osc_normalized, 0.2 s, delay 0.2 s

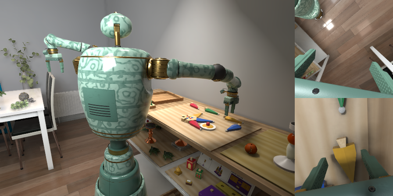R 442 -634 921, 0 1 -100, 84 -55 0, 68. L 166 580 1199, 0 0 -100, 0 100 0, 110. Base. Camera -845 -490 1372, 90 32 -28, 33 -94 0

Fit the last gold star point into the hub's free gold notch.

[0.000, -0.001, -0.007, 0.000, 0.000, 0.000, -0.23, 0.000, 0.000, 0.000, 0.000, 0.000, 0.000, -1.00, 0.000, 0.000, 0.000]
